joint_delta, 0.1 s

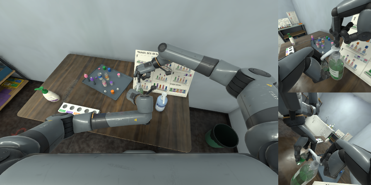R joints 60 42 -65 79 126 -56 -74, 559 -1 193, -5 31 -95, -17 93 31, 0, tips 24 44 81, 23 47 124, 6 44 75, -13 40 67. L joints 32 25 -77 103 -6 -101 149, 492 13 122, 40 -22 -89, -50 -86 -2, 21, tips 17 -27 123, 25 -63 125, 6 -65 124, -14 -43 56. Torso joints 736. Base. Head 0 57. Camera 119 0 727, 55 0 -84, 0 -100 0

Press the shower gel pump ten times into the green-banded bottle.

R503508502512497500510500t500500500i500500500m500500500r500500500 L500500500500500500500485t502479493i499512496m500509497r500500500 B500500500
